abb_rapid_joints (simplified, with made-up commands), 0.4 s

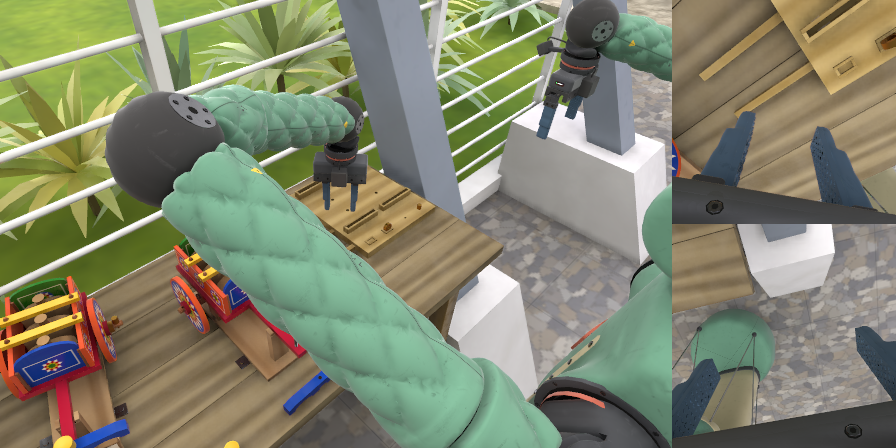R joints 128 86 -96 134 -65 111 -128, 450 -440 301, 0 0 -100, 0 -100 0, 110. L joints 124 17 -123 104 -60 66 22, 705 -42 143, -3 3 -100, -74 -67 0, 46. Torso joints 553. Base. Camera 103 526 833, 54 -50 -67, -68 -73 0
T_ROB_R: MoveAbsJ [127.6,86.1,-95.7,133.8,-65.5,110.5,-127.9], v10, fine, tool0;
T_ROB_R: g_MoveTo 110.0;
T_ROB_L: MoveAbsJ [123.9,17.4,-123.2,104.2,-60.2,66.2,21.9], v10, fine, tool0;
T_ROB_L: g_MoveTo 46.4;
Set_torso [553.3];
Set_base [0.0,0.0,0.0];

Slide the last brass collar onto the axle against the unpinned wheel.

T_ROB_R: MoveAbsJ [127.5,86.1,-95.8,134.0,-65.6,110.3,-127.8], v10, fine, tool0;
T_ROB_L: MoveAbsJ [122.2,7.6,-125.0,97.8,-50.7,65.0,48.3], v300, fine, tool0;
Set_torso [555.1];
